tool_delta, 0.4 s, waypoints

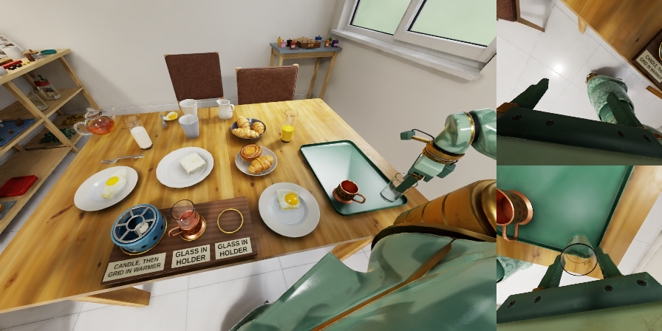R 503 425 323, 0 100 1, 76 0 64, 58. L -475 327 -90, 0 100 0, 83 0 55, 110. Base. Head -34 47. Camera 516, 0 73 68, 100 0 0

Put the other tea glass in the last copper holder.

R515483453500500500495 L500500500500501500500 B500500500
